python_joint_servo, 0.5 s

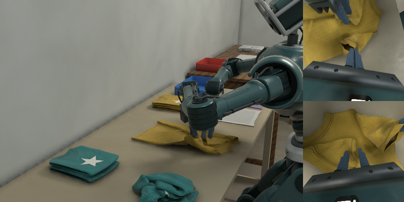R joints 73 23 -95 115 -110 67 -56, 330 37 40, -1 33 -94, 51 81 28, 29. L joints 71 60 -82 127 86 -73 -62, 351 156 93, -1 -31 -95, -79 58 -18, 2. Torso joints 356. Base. Camera -110 1513 676, 41 -86 -30, -90 -43 0
right.servo_j([1.276, 0.403, -1.661, 2.005, -1.916, 1.161, -0.976])
right.gripper.move(0.029)
left.servo_j([1.247, 1.047, -1.426, 2.216, 1.496, -1.273, -1.089])
left.gripper.move(0.002)
torso.move(0.356)
base.move(0.000, 0.000, 0.000)

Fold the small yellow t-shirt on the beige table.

right.servo_j([1.363, 0.486, -1.564, 2.032, -1.762, 1.286, -0.761])
left.servo_j([1.247, 1.048, -1.425, 2.217, 1.497, -1.273, -1.089])
